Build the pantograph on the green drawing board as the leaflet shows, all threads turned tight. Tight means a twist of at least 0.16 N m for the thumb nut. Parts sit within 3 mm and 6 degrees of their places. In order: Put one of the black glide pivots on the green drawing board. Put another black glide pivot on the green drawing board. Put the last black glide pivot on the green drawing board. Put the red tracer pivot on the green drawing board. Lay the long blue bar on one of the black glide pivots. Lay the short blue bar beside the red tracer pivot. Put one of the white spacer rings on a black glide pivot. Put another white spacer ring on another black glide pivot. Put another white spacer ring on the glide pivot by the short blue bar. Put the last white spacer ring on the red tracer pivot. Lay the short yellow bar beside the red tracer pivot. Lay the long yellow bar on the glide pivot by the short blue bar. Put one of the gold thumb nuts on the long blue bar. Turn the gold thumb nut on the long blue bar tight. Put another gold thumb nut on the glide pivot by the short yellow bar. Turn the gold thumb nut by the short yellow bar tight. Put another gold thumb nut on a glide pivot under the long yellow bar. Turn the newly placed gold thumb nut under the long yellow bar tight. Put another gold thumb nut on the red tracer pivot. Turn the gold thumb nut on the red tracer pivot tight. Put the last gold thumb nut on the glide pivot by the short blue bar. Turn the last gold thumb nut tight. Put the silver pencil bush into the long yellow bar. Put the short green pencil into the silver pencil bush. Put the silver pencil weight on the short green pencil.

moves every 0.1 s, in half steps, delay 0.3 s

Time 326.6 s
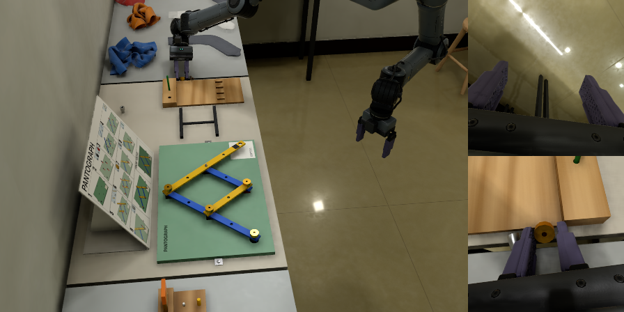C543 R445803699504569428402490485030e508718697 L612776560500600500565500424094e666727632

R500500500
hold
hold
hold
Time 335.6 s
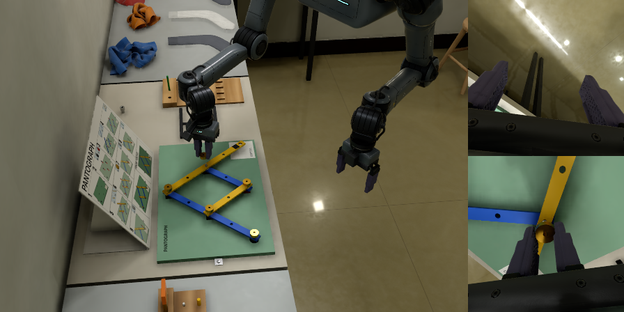C543 R476782558500600498405500530024e514719629 L588766513500600500565500424094e642717585

hold
hold
hold
hold
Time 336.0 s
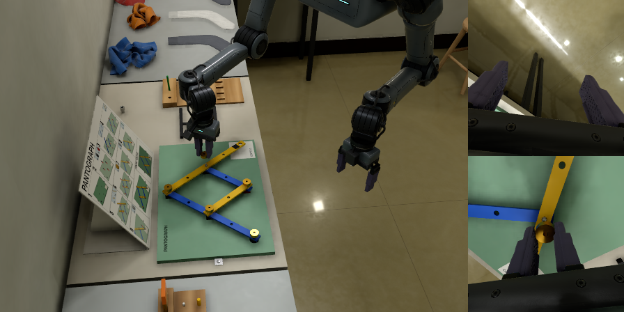C543 R476782559500600498405500530024e514720630 L588766514500600500565500424094e643717586

hold
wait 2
R502518500502500500500
R504536502
R504536503502500500500
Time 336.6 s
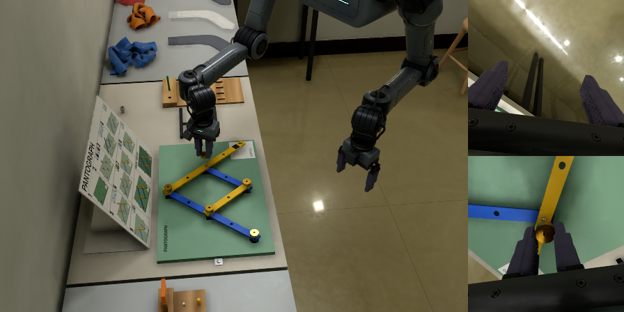C543 R476782559500600498405500530024e514720630 L588766514500600500565500424094e643717586

R502528502
R500520500
R500514500
R500508500
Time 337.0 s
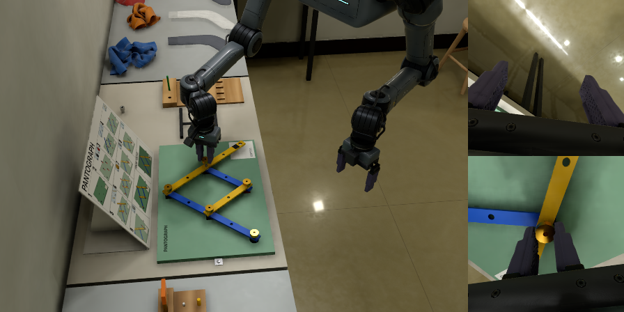C543 R477789559500600500405500530024e510719632 L588766514500600500565500424094e643717586

hold
hold
R502502500500546500500
R502502500500592500500
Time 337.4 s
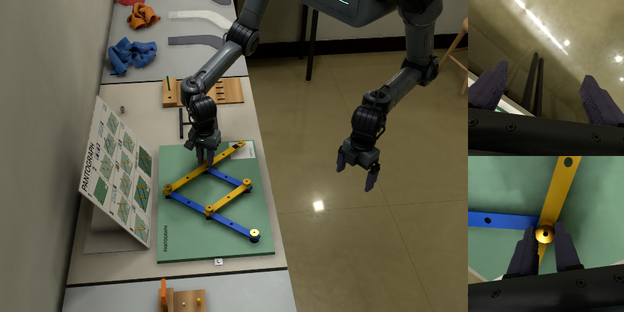C543 R477791559500600500405500530023e508718633 L588766514500600500565500424094e643717586

R504502500500608500500
R504502498500610500500
R502502498500610500500
R502502498500608500500
